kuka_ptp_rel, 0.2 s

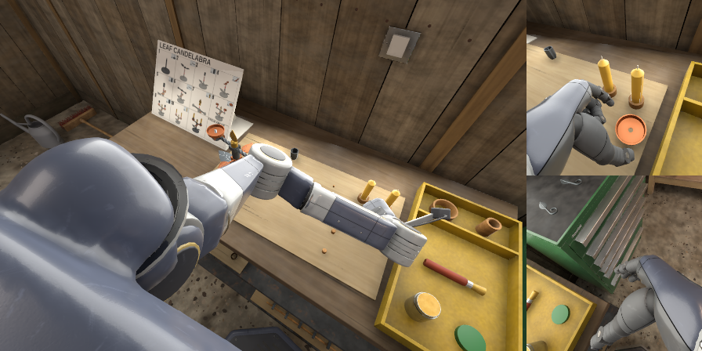R joints 83 5 -8 131 36 -110 35, 288 -407 204, 51 47 -72, 33 -88 -34, 96, tips 15 -12 123, 21 106 124, 4 106 125, -13 107 122, -28 104 102. L joints 7 58 -96 73 15 -85 147, 567 10 62, 40 -26 -88, -54 -84 0, 51, tips 15 -2 124, 15 -91 126, 6 -44 74, -10 -40 66, -21 -39 60. Torso joints 655. Base. Head 41 51. Camera 90 49 690, 47 41 -78, 66 -75 0

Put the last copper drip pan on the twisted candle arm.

L: PTP_REL {A1 -1.33, A2 -0.81, A3 0.29, A4 -3.14, A5 -0.52, A6 2.03, A7 0.09}
L: GRIP(51.2)
